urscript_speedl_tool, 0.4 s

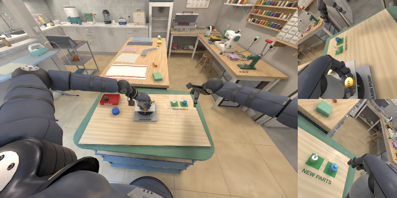R 299 479 467, 0 100 0, 14 0 99, 96, tips 15 -12 123, 21 106 124, 4 106 125, -13 107 122, -28 104 102. L -28 513 415, 0 100 0, -94 0 -33, 15, tips 16 -32 124, 24 -63 125, 6 -62 125, -10 -42 56, -22 -42 51. Base. Head 22 46. Camera 647, 0 72 70, 100 0 0

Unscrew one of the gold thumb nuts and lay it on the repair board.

speedl(in_tool([-0.002, -0.001, -0.001, 0.00, 0.00, 0.00]), a=5) # right
rq_move(0) # right
set_thumb([0.000, 0.000, 0.000]) # right
set_index([0.000, 0.000, 0.000]) # right
set_middle([0.000, 0.000, 0.000]) # right
set_ring([0.000, 0.000, 0.000]) # right
set_little([0.000, 0.000, 0.000]) # right
speedl(in_tool([0.000, -0.001, -0.001, 0.00, 0.01, -0.27]), a=5) # left
rq_move(255) # left
set_thumb([0.000, -0.002, -0.002]) # left
set_index([0.000, 0.004, -0.002]) # left
set_middle([0.000, 0.000, 0.000]) # left
set_ring([-0.002, -0.002, 0.000]) # left
set_little([0.000, 0.000, 0.000]) # left
set_base([0.000, 0.000, 0.000])
set_head([0.00, 0.00])
